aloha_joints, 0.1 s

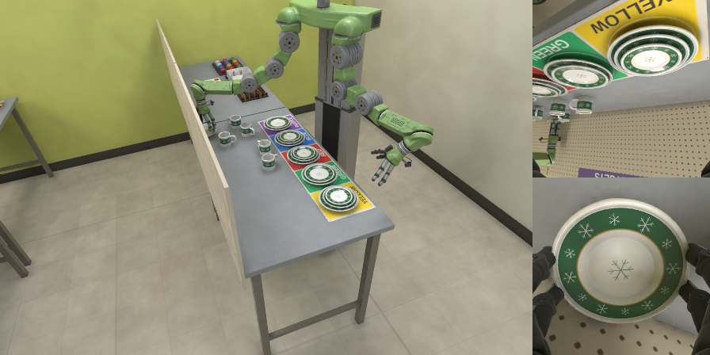R joints 40 31 20 44 141 116 2, 501 -545 882, 0 1 -100, -16 99 1, 106, tips 18 -62 148, 18 60 147, -18 60 147, -18 -61 147. L joints 81 1 73 17 139 164 -109, 259 540 974, 41 -53 -74, 79 61 0, 126, tips 19 101 127, 18 -102 129, -18 -102 128, -18 102 129. Torso joints 783. Base. Camera 1368 1232 1919, -47 -64 -61, -77 63 -7
[1.418, 0.019, 1.281, 0.290, 2.429, 2.867, -1.902, 1.00, 0.019, 0.101, 0.127, 0.018, -0.102, 0.129, -0.018, -0.102, 0.128, -0.018, 0.102, 0.129, 0.694, 0.534, 0.346, 0.774, 2.469, 2.033, 0.038, 0.84, 0.018, -0.062, 0.148, 0.018, 0.060, 0.147, -0.018, 0.060, 0.147, -0.018, -0.061, 0.147, 0.783, 0.000, 0.000, 0.000]

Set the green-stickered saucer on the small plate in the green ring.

[1.419, 0.020, 1.280, 0.290, 2.430, 2.866, -1.902, 1.00, 0.019, 0.101, 0.127, 0.018, -0.102, 0.128, -0.018, -0.102, 0.128, -0.018, 0.103, 0.128, 0.694, 0.459, 0.485, 0.792, 2.377, 2.257, -0.154, 0.72, 0.018, -0.055, 0.149, 0.018, 0.048, 0.148, -0.018, 0.049, 0.149, -0.018, -0.047, 0.148, 0.783, 0.000, 0.000, 0.000]
